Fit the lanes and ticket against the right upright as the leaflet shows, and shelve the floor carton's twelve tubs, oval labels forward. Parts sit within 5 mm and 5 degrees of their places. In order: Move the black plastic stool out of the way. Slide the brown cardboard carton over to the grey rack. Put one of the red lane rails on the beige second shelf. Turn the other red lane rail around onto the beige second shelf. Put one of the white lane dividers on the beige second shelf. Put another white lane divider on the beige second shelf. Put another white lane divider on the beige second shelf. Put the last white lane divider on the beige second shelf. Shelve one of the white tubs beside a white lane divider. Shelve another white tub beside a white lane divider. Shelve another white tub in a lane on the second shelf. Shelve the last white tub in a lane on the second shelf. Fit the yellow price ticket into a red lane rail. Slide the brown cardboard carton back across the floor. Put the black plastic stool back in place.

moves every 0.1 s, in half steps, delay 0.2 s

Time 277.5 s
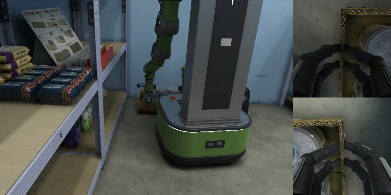C523 R573683643500600499493499400000t518492646i518508646m482508646r482492646e612578593 L508683647500600499507501600000t518508646i518492646m482492646r482508646e522576586

R499494504t500498500i500500499m500500499r500498500 L499494502t500502499i500499499m500499499r500501499
R499492504t500494500i500504499m500504499r500494500 L499490502t500506500i500495500m500495500r500506500
R499484502t500489500i500511498m500511498r500488500 L500484500t500511500i500488500m500488499r500512500
R500472500t500484500i500518498m500518498r500483501 L501474498t500516501i500480500m500480500r500516501
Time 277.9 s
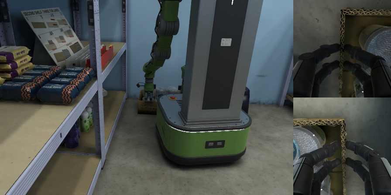C523 R573683643500600499493499400007t518490646i518512648m482512648r482490646e613578592 L508683647500600499507501600005t518510646i518489646m482489647r482510646e522576586

R501448498t500482500i500521499m500521499r500481501 L501450498t500518500i500480500m500480500r500519500
R503420500t500482500i500519500m500519500r500480500 L501424498t500518500i500481500m500482500r500519500
R503394502500502500500t500482500i500517501m500517501r500480500 L507400498500496503500t500518500i500483500m500483500r500519500
R505380506501508498500t500482500i500516501m500516501r500480500 L517386498502488504500t500518500i500483500m500483500r500519500
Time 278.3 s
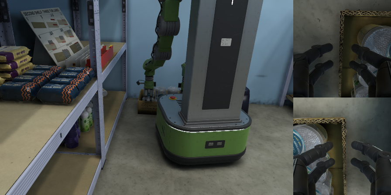C523 R573676644500600500493500400038t518474647i518528646m482528646r482475647e615578589 L508676647500600500507500600038t518526647i518472646m482472646r482525647e523576582

R512374520504524501500t500482500i500517500m500517500r500481500 L541388499504470508500t500518500i500482500m500482500r500519500
R520376533507538501500t500482500i500518500m500518500r500481500 L567398499507452513500t500518500i500481500m500481500r500519500
R523378538509544502500t500482500i500519500m500519500r500481500 L582404498511442516500t500518500i500481500m500481500r500519500
R524380541510546503500t500482500i500519500m500519500r500481500 L585406498513440515500t500518500i500481500m500481500r500519500
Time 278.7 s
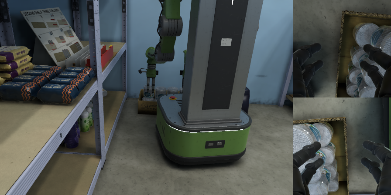C523 R574652646499600503485502401081t518451647i518548647m482548647r482451647e620577583 L512654647497600502496498600081t518549647i518452647m482452647r482548647e526576572

R525380542509548505500t500489500i500514499m500514499r500487499 L581402497517440511500t500511501i500486500m500486500r500515500
R525380542509548505500t500494500 L575398495518440506500t500506501
R525380542511548506500t500495500i500503500m500503500 L561392494520444500500t500504500i500498500
R525378542509548507500t500498500r500499500 L545384492522450494500t500502499
